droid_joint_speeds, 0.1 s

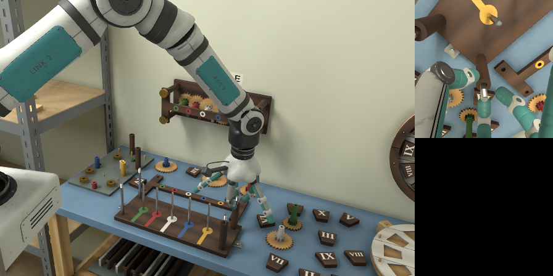R joints 53 44 94 6 39 -35, 428 -462 108, 8 -1 -100, 92 -38 8, 30, tips 0 -23 146, 110 -36 132, 14 19 147, -13 18 146, -110 -36 132. Torso joints 778. Base. Camera -422 -462 688, 90 10 -43, 14 -99 6

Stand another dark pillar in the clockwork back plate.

[-0.17, -0.47, 0.28, -0.01, 0.09, 0.09, 0.81, 0.000, 0.000, 0.000, 0.000, 0.000, 0.000, 0.000, 0.000, 0.000, 0.000, 0.000, 0.000, 0.000, 0.000, 0.000, 0.000, 0.000, 0.000, 0.00]
